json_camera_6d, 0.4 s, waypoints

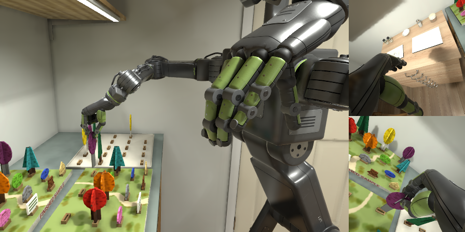R -281 64 861, -14 96 23, -99 -13 -6, 0, tips 16 39 123, 23 52 125, 6 50 125, -10 43 56, -22 42 51. L 95 11 294, -2 97 24, 93 -7 36, 96, tips 15 12 123, 21 -106 124, 4 -106 125, -13 -107 122, -28 -104 102. Base. Camera 1282, 2 -97 -24
{"right": {"position": [-0.281, 0.064, 0.861], "rotation": [0.026, 0.232, -0.972, -0.989, -0.135, -0.059], "gripper": 0.000, "thumb": [0.016, 0.039, 0.123], "index": [0.023, 0.052, 0.125], "middle": [0.006, 0.050, 0.125], "ring": [-0.010, 0.043, 0.056], "little": [-0.022, 0.042, 0.051]}, "left": {"position": [0.095, 0.011, 0.294], "rotation": [-0.369, -0.229, 0.901, 0.929, -0.068, 0.363], "gripper": 0.096, "thumb": [0.015, 0.012, 0.123], "index": [0.021, -0.106, 0.124], "middle": [0.004, -0.106, 0.125], "ring": [-0.013, -0.107, 0.122], "little": [-0.028, -0.104, 0.102]}, "base": [0.000, 0.000, 0.000]}

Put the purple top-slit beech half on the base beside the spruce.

{"right": {"position": [-0.281, 0.076, 0.864], "rotation": [0.131, 0.234, -0.963, -0.977, -0.132, -0.165], "gripper": 0.001, "thumb": [0.019, 0.074, 0.103], "index": [0.019, 0.034, 0.115], "middle": [0.005, 0.032, 0.113], "ring": [-0.010, 0.043, 0.056], "little": [-0.022, 0.042, 0.051]}, "left": {"position": [0.095, 0.011, 0.294], "rotation": [-0.369, -0.229, 0.901, 0.929, -0.068, 0.364], "gripper": 0.096, "thumb": [0.015, 0.012, 0.123], "index": [0.021, -0.106, 0.124], "middle": [0.004, -0.106, 0.125], "ring": [-0.013, -0.107, 0.122], "little": [-0.028, -0.104, 0.102]}, "base": [0.000, 0.000, 0.000]}
